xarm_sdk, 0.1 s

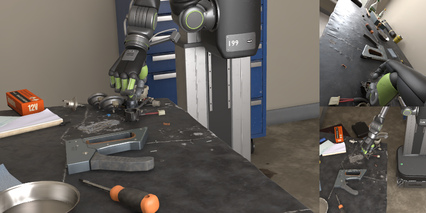R 410 -437 56, 0 0 -100, 75 -66 0, 4, tips 18 37 97, 21 65 97, 6 50 70, -12 46 64, -26 44 58. Camera 1653 -757 429, -91 28 -30, 31 95 -5
arm.set_servo_cartesian([409.5, -437.4, 55.6, 179.9, -0.1, 48.8])
arm.set_gripper_position(44)
arm.move_thumb(18.1, 36.8, 97.1)
arm.move_index(21.1, 64.6, 97.1)
arm.move_middle(6.4, 49.9, 70.4)
arm.move_ring(-12.1, 46.1, 63.6)
arm.move_little(-26.2, 43.8, 57.8)

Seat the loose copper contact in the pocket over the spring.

arm.set_servo_cartesian([416.6, -432.8, 57.7, 179.9, -0.1, 56.3])
arm.set_gripper_position(42)
arm.move_thumb(18.1, 37.7, 97.4)
arm.move_index(20.8, 64.6, 97.0)
arm.move_middle(6.4, 50.0, 70.6)
arm.move_ring(-12.1, 46.1, 63.7)
